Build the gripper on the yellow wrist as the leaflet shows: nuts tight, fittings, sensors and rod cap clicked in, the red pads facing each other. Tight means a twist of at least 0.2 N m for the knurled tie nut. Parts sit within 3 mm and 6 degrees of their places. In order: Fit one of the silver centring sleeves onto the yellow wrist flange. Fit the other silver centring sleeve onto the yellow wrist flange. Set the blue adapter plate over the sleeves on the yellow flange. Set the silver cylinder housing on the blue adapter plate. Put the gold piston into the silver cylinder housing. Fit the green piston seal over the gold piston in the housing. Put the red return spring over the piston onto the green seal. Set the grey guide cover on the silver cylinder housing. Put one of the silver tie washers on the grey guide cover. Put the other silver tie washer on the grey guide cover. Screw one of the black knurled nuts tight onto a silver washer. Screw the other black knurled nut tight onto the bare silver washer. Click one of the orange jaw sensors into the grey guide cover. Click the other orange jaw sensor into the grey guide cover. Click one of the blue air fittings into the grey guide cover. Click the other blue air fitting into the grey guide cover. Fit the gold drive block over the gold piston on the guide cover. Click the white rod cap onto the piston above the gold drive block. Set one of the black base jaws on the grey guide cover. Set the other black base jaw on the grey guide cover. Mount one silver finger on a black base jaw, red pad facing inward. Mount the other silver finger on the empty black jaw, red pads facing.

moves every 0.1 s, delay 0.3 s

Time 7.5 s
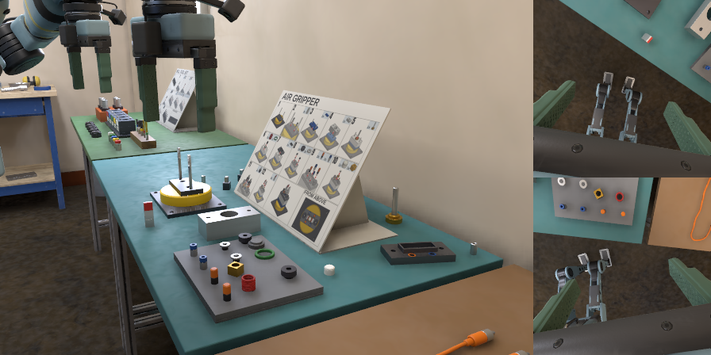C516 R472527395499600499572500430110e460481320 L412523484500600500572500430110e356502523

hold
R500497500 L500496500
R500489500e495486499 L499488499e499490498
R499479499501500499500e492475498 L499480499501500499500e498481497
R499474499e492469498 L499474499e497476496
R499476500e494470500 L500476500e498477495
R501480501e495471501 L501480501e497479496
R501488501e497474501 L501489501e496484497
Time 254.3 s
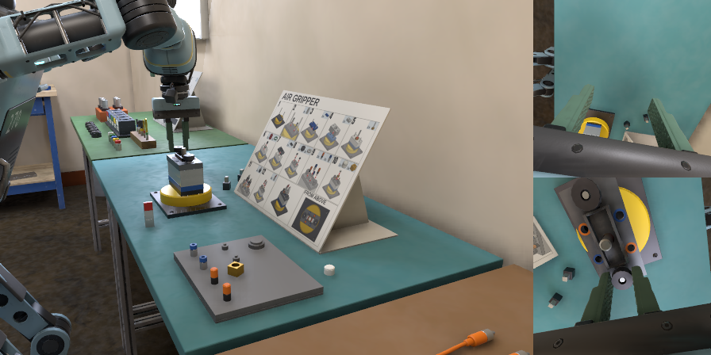C516 R442566535500600499406500467025e447489461 L423524604500600500590500544068e357499631

R501500500500497500500
R501500500500484500500
R500500500500470500500e501503500
R500501500499458500500
R500501499499451500500
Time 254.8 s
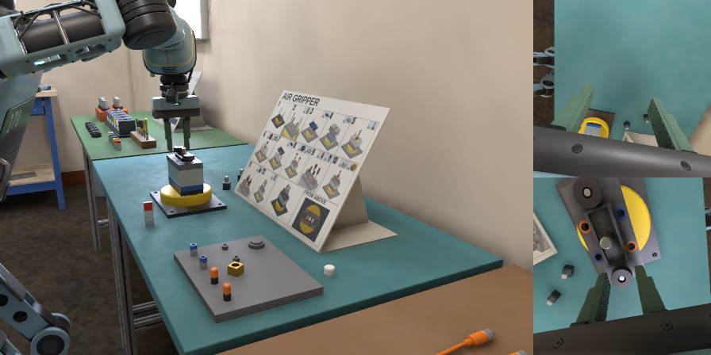C516 R442566535500600500407500462032e447489461 L422524604500600500590500544068e357499631

R500501499500448500500e503508497
R500500500500447500500
R500500500500448500500
R500500500500448501500e502507499
R501500500500448500500
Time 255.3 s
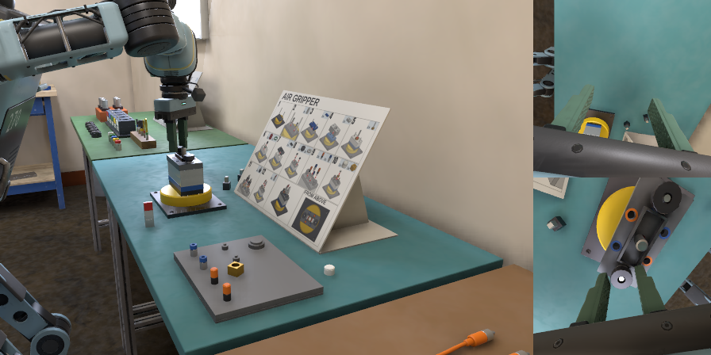C516 R442566535500600499469499405032e448492460 L423524604500600500590500544068e357498631

R500500500500447500500
R499500500500447500500e501505500
R500500500500448500500
R500500500500448500500
R500500500500447500500e501505500
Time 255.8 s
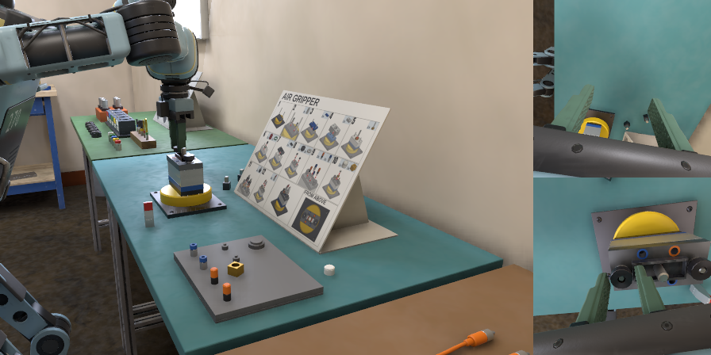C516 R442566535499600499563500422032e449497459 L422524604500600500590500544068e357498631

R500500500500447499500
R500500500500447499500
R500500500500448500500e500502501
R500500500500448500500
R500500500500448500500
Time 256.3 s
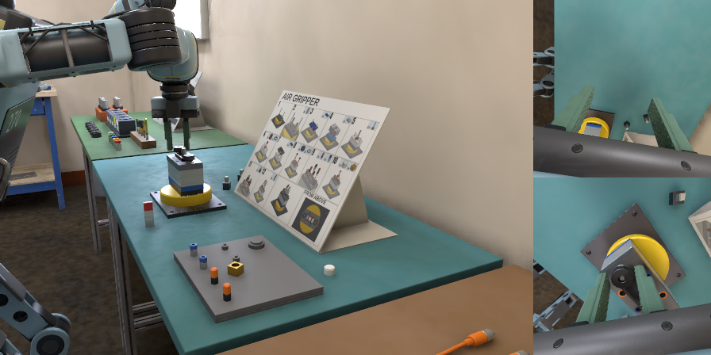C516 R442566535500600499599500511032e450499459 L422524604500600500590500544068e357499631

R500501499500447500500e501505500
R501500500500447500500
R500500500500448500500
R500500500500447500500e500502500
R500500500500447500500
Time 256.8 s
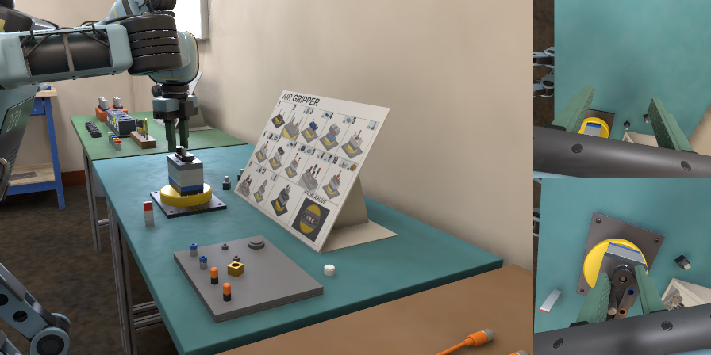C516 R442566535500600499545501590032e450502458 L422524604500600500590500544068e357499631

R500500500500447500500
R500501500500448500500e500501501
R500500500500447500500
R500500500500448500500
R500500500500454500500
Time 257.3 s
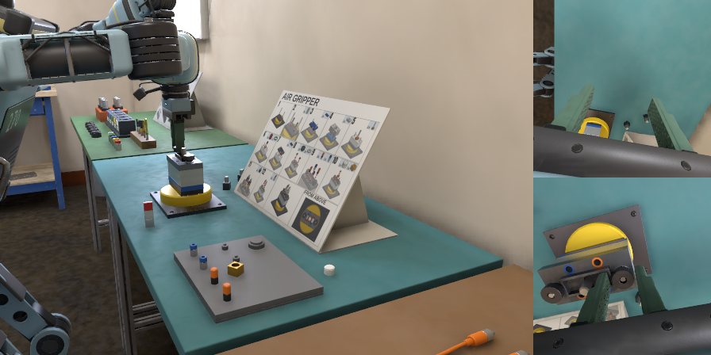C516 R442566535499600499449501586032e450504458 L422524604500600500590500544068e357498631

R500500500500463500500e500500499
R500500500500479500500
R500500500500493500500
hold
hold
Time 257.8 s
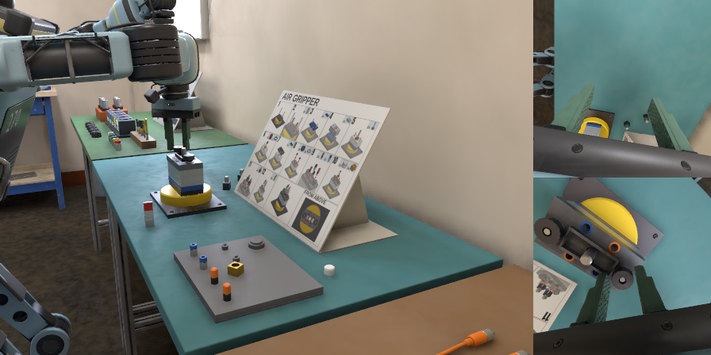C516 R442566535500600499402500520032e450505459 L422524604500600500590500544068e357498631

R500500500500500500468
hold
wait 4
R500500500500503500500
R500500500500516500500
R500500500500531500500
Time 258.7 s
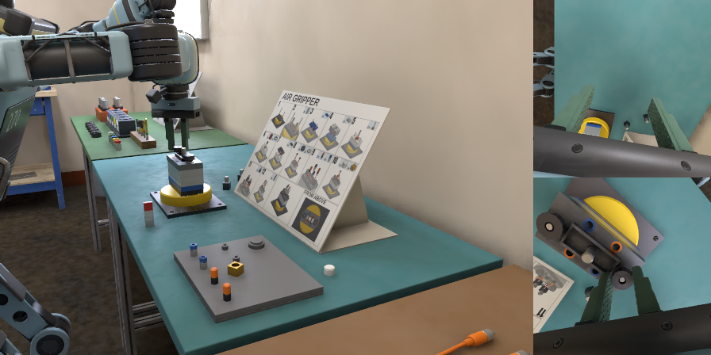C516 R442566535500600499402500518025e450505459 L422524604500600500590500544068e357498631

R500500500500543500500e500497499
R500500500500549500500
R501500500500551500500
R501500500500553500500e500496500
R501500499500553500500
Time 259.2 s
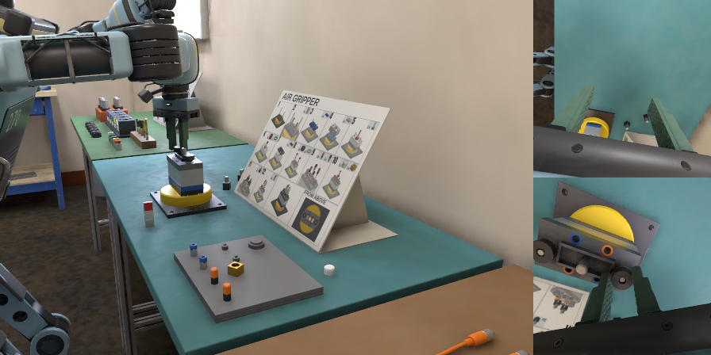C516 R442566535500600499418500557025e450504459 L422524604500600500590500544068e357498631

R501500499500552499500
R501500499500553499500e499494501
R501500499500553500500
R501500499500553500500
R501500499500552500500e500496499
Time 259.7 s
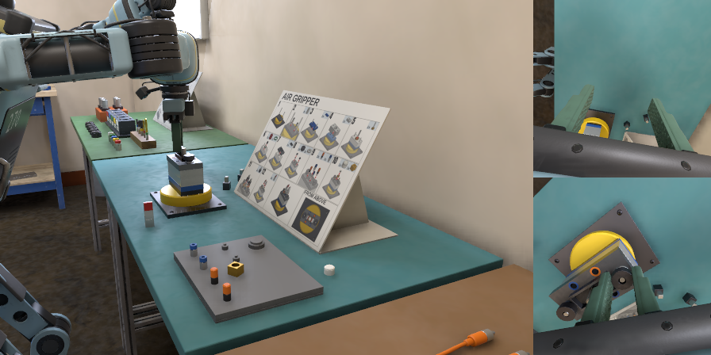C516 R442566535500600499502501600025e450503459 L422524604500600500590500544068e357499631

R501500498500552500500
R501500498499553500500e499494501
R501499498499553500500
R500499498499552500500
R500499498499552500500e499494500
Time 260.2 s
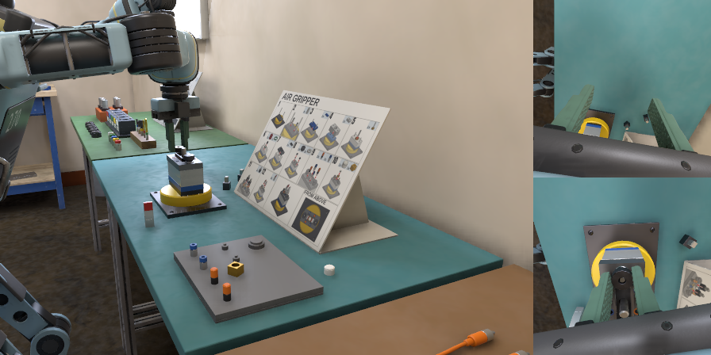C516 R442566535500600500585500552025e450501459 L422524604500600500590500544068e357499631

R500499498500553500500
R500499498500553500500e499492500
R500499498499552500500
R499499498499552501500
R499499499500553501500e498491501
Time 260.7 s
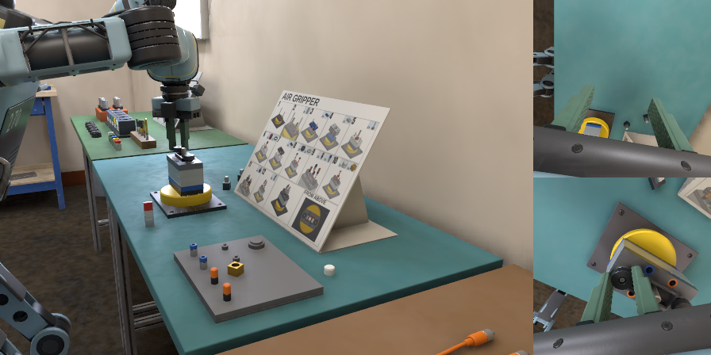C516 R442566535500600500590500456025e450499459 L422524604500600500590500544068e357498631

R499499499500553500500
R499499499500553500500
R499499499500552500500e498492501
R499499499500552500500
R499499500500552500500
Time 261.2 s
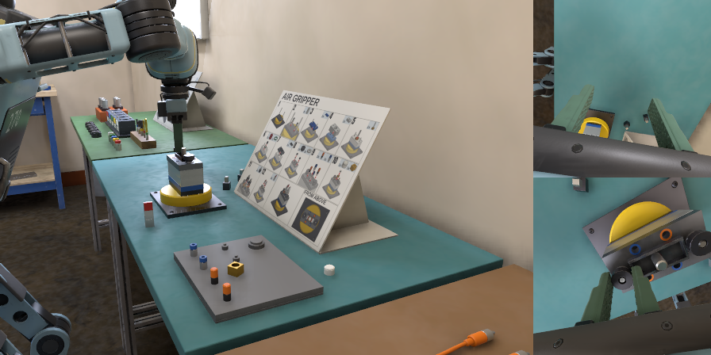C516 R442566535500600499512499401025e449495460 L423524604500600500590500544068e357498631

R499499500500551500500e497491502
R499499500500546500500
R499499500500538500500
R499499500500521500500
R499499500500507500500
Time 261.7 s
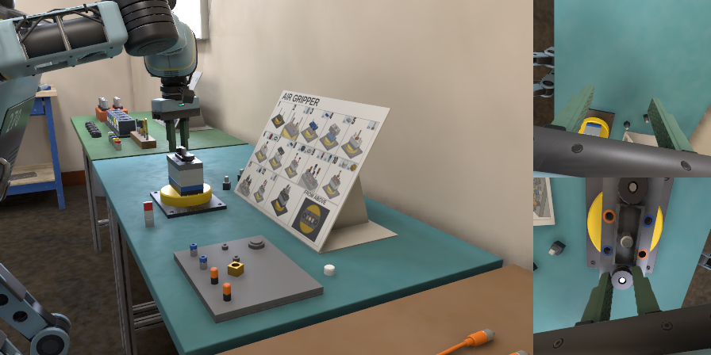C516 R442566535500600499423500436025e448491461 L423524604500600500590500544068e357499631

hold
hold
R500499501500500500515
R500499501500500500507
R500499500
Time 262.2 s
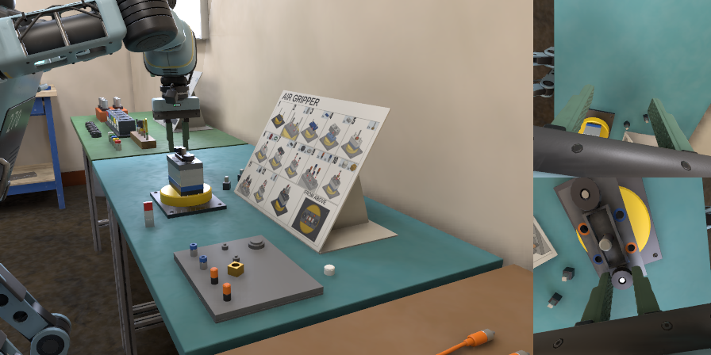C516 R442566535500600499406500467025e447490461 L423524604500600500590500544068e357499631

hold
hold
hold
R500500500500492500500e500500500
R500500500500477500500
R500500500500463500500e502505498
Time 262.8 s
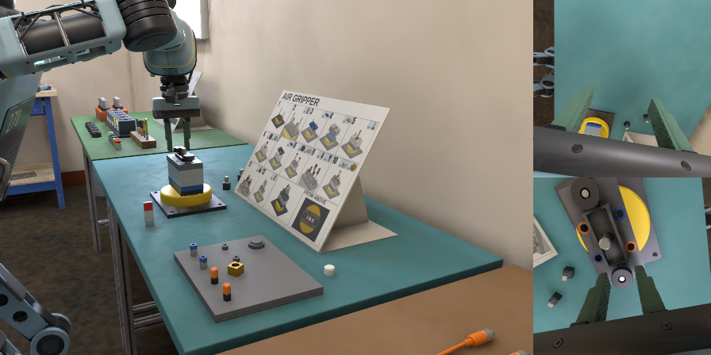C516 R442566535500600499406500467032e447490461 L422524604500600500590500544068e357499631

R500501499500453500500
R500500500500449500500e502506499
R500500500500448500500
R500500500500448500500
R500501500500448500500e502507499
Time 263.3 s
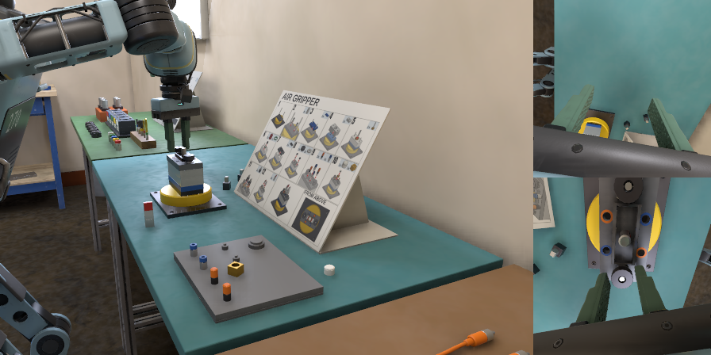C516 R442566535500600499434500425032e448492460 L422524604500600500590500544068e357499631

R500500500499448500500
R500499500499448500500
R500500500500448500500e501505499
R500501499500448500500
R500500500500448500500
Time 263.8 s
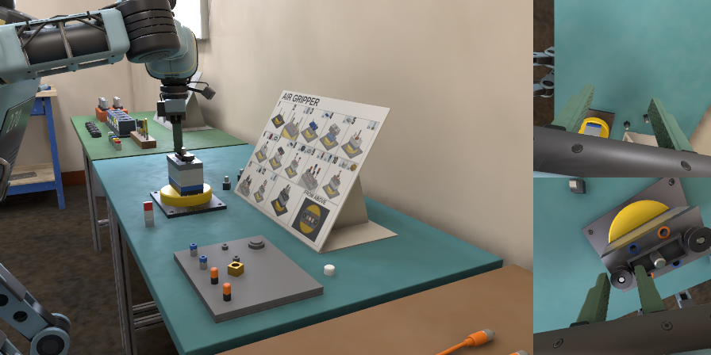C516 R442566535500600499528499404032e449496460 L422524604500600500590500544068e357499631

R500501500500447500500e501505500
R500500500500447500500
R500500500500448500500
R500500500500447500500e501505499
R500500500500447500500
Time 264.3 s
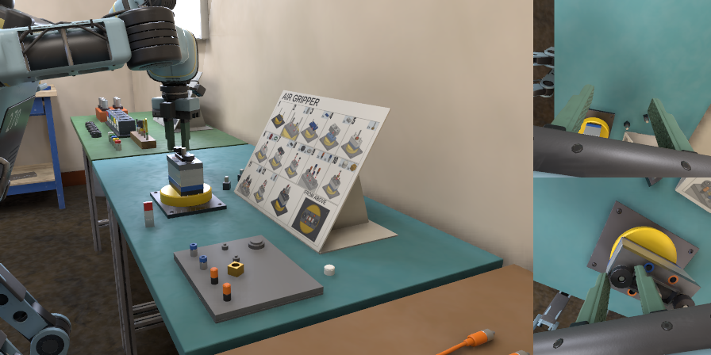C516 R442566535500600499596500471032e450499459 L422524604500600500590500544068e357498631

R500500500500448500500e500501501
R500500500500448500500
R500500500500447500500
R500501499500448500500e500502501
R501500500500448500500
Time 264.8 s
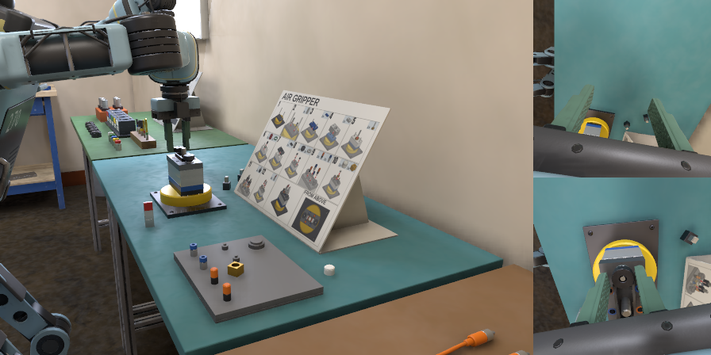C516 R442566535500600499577501564032e450501459 L422524604500600500590500544068e357498631

R500500500500447500500
R500501500500447500500
R500500500500447500500e501502498
R500500500500447500500
R500500500500447500500e500501500
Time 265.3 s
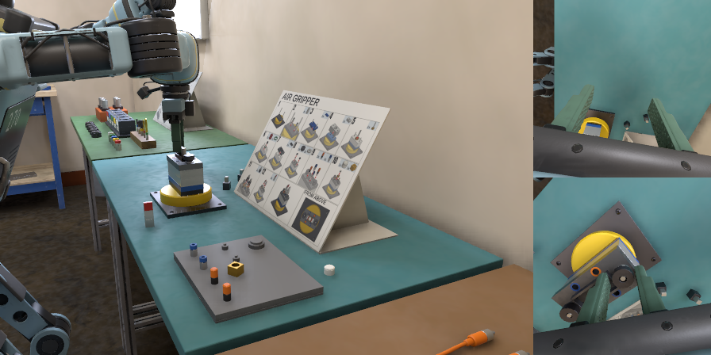C516 R442566535499600499477501597032e450504458 L422524604500600500590500544068e357498631

R500499500501452500500
R500500500500458500500
R500501500500470500500
R500500500500486500500
hold
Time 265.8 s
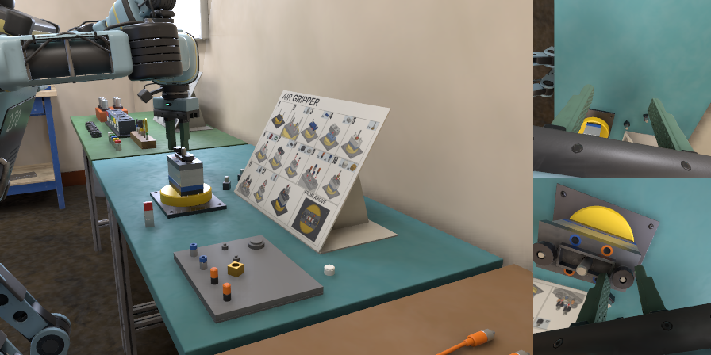C516 R442566535500600499410500544032e451505458 L422524604500600500590500544068e357498631

hold
R500500500500500500468
hold
hold
hold
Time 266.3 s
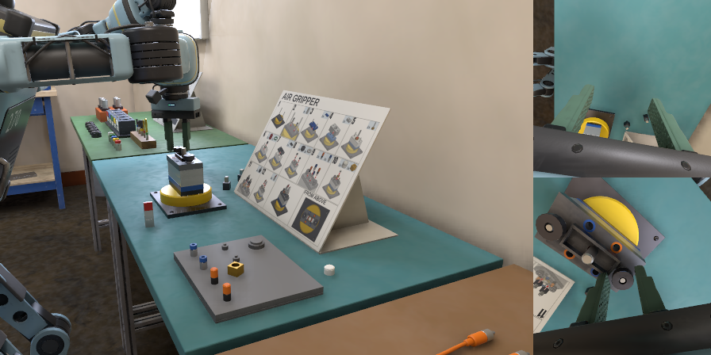C516 R442566535500600499402500518032e451506458 L422524604500600500590500544068e357498631

R500500500500503500500
R500500500500516500500e500496500
R500500500500531500500
R501500500500542500500
R501500500500549500500e499496501
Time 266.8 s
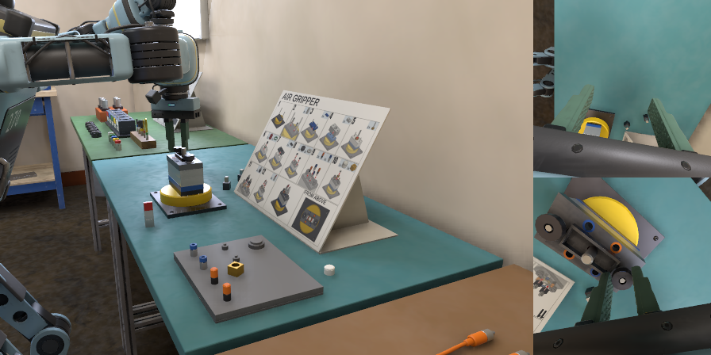C516 R442566535500600499402500520025e451506458 L422524604500600500590500544068e357498631

R501500500500552500500
R501500500500552500500
R501500500500553500500e500497500
R502500499500553500500
R502500499500553500500
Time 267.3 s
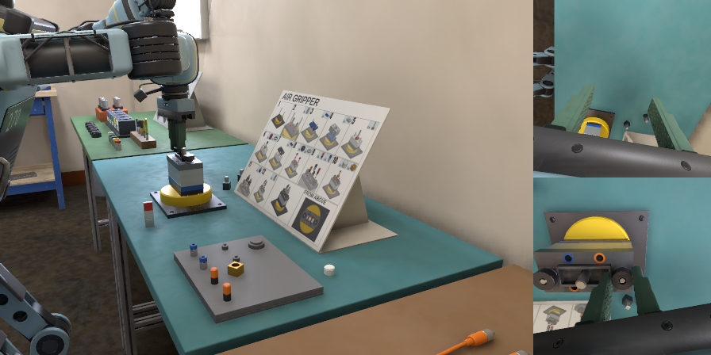C516 R442566535500600499445500584025e450504458 L422524604500600500590500544068e357498631

R502500499500552500500e500495500
R502500499499553499500
R501500498499552499500
R501500498499553500500e499495500
R501500498499552500500
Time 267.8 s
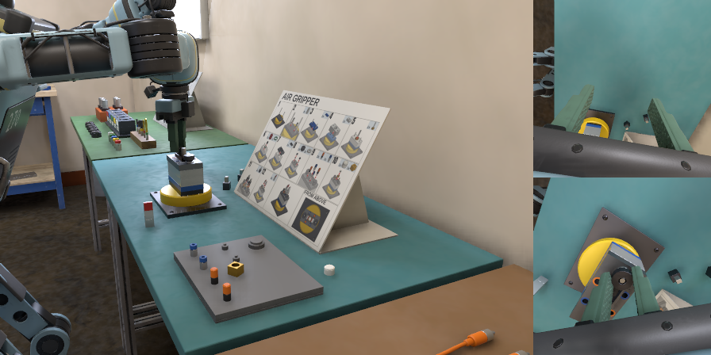C516 R442566535499600500541501591025e450502459 L422524604500600500590500544068e357499631

R501500498499552500500
R501500498500553500500e500495499
R500500498500553500500
R500500498499553500500e499494500
R500500498499553500500
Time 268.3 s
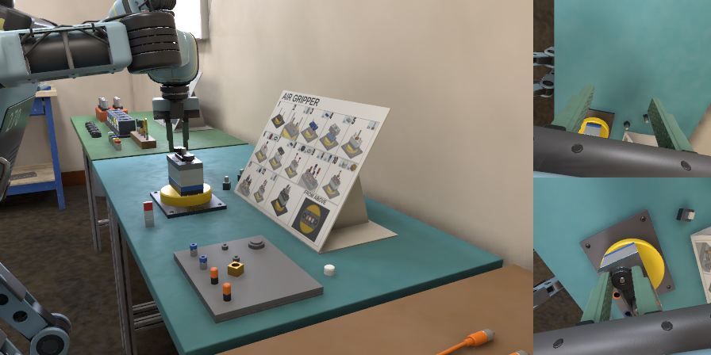C516 R442566535500600500599500515025e450501459 L422524604500600500590500544068e357498631

R500500498499552500500e498492502
R499500499500552500500
R499499499500553500500
R499499499500553501500e498492502
R499499499500553501500
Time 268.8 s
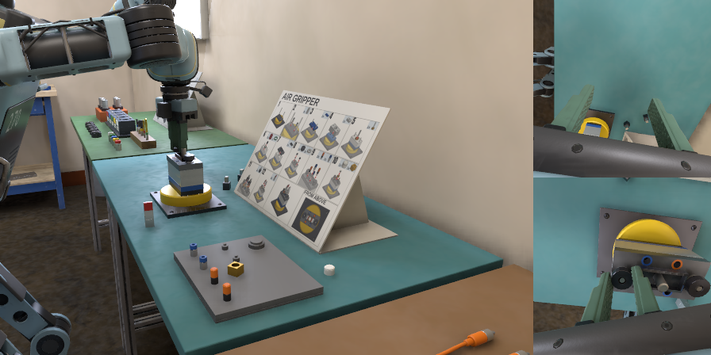C516 R442566535500600500566500425025e449497459 L422524604500600500590500544068e357498631

R499499499500553500500
R499499499500552500500e498493503
R499499500500552500500
R499499500500552500500e497491503
R499499500500546500500
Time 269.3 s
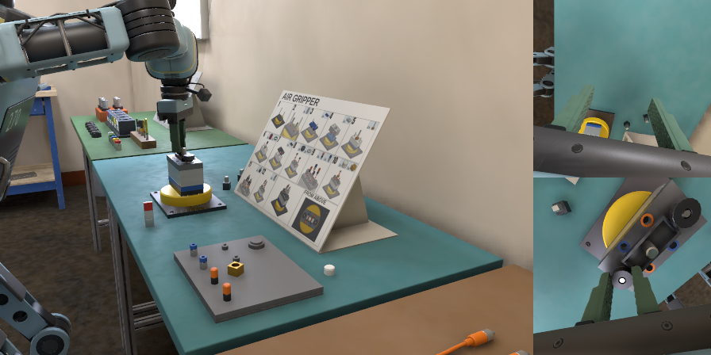C516 R442567535500600499472499404025e449494460 L423524604500600500590500544068e357498631

R499499500500537500500
R499499500500521500500
R500499500500508500500
hold
hold
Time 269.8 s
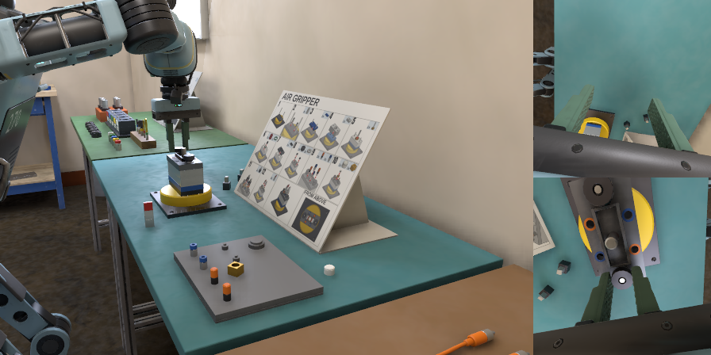C516 R442567535500600499408500460025e447491461 L423524604500600500590500544068e357499631

R500499500500500500514
R500499500500500500508
hold
R500500500
R500500500500497500500
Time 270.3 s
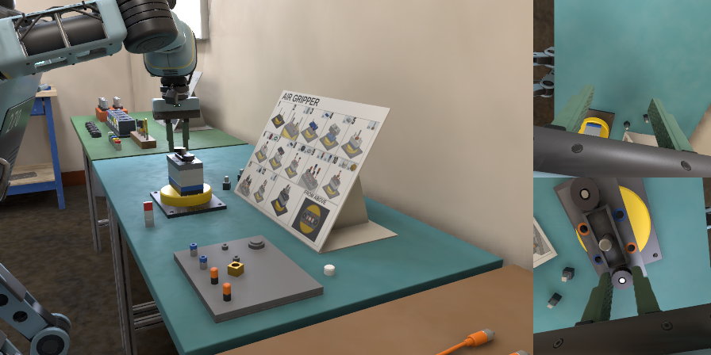C516 R442567535500600499406500467031e447490461 L422524604500600500590500544068e357499631

R500500500500484500500e500500500
R500501500500469500500
R500500500500457500500
R500500500500450500500e503509498
R500500500500447500500
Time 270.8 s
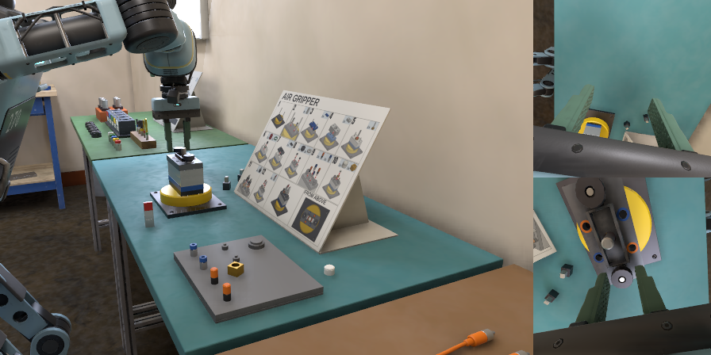C516 R442566535500600499410500457033e447490461 L422524604500600500590500544068e357499631

R500500500500446500500e502507499
R500501500500446500500
R500500500499446500500e501505499
R500500499499447500500
R500500500500446500500e501505499
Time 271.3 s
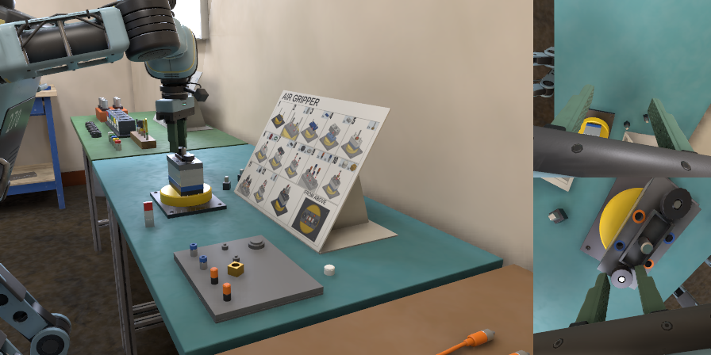C516 R442566535500600500480500402033e449495460 L422524604500600500590500544068e357499631

R500501500500447500500
R500500500500447500500
R500501500500452500500e501504500
R500500500500462500500
R500500500500478500500
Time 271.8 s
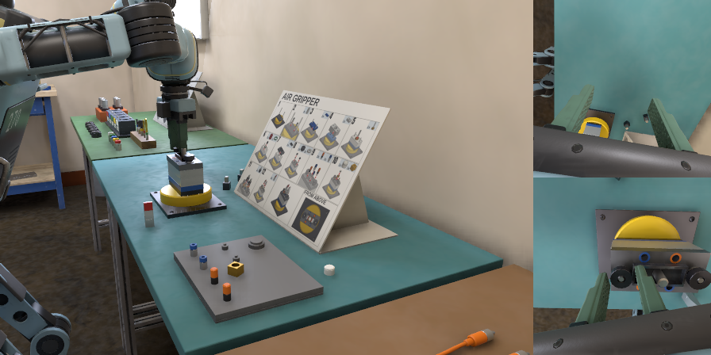C516 R442566535500600499573500432033e449498459 L422524604500600500590500544068e357498631

R500499500
hold
hold
R500500500500500500468
hold
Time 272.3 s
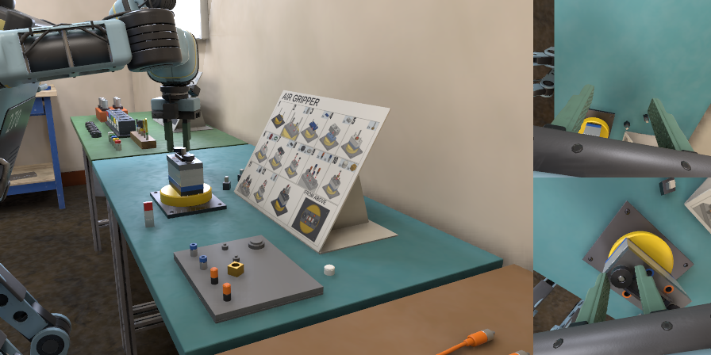C516 R442566535500600500598500482033e450500459 L422524604500600500590500544068e357499631

hold
hold
hold
R500500500500503500500
R500500500500506500500
R500500500500505500500
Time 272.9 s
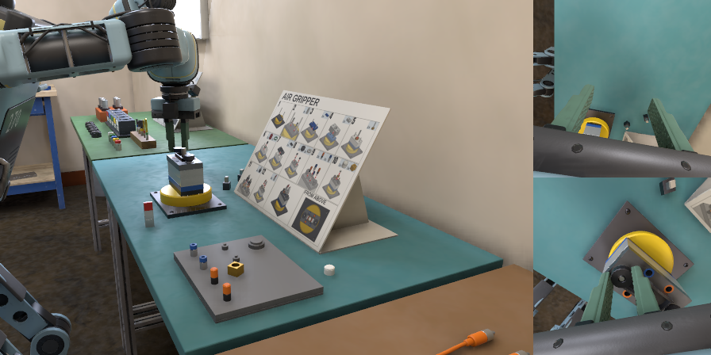C516 R442566535500600500598500482025e450500459 L422524604500600500590500544068e357499631

hold
hold
R500500500500506500500
R500500500500512500500
R500500500500512500500
